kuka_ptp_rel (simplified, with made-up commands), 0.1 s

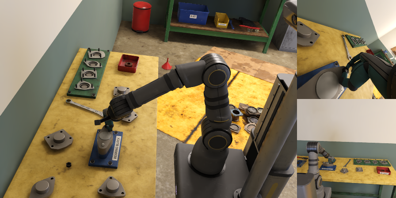R joints 2 8 11 116 -49 56 104, 458 -51 64, 1 -3 -100, 38 -92 3, 4, tips 14 27 90, 15 50 92, 5 37 53. Torso joints 469. Base. Camera 350 812 836, -3 -81 -58, -99 -4 11

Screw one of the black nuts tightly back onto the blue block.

PTP_REL {A1 -0.89, A2 4.33, A3 -0.97, A4 -6.03, A5 3.46, A6 7.20, A7 6.81}
GRIP(0.0)
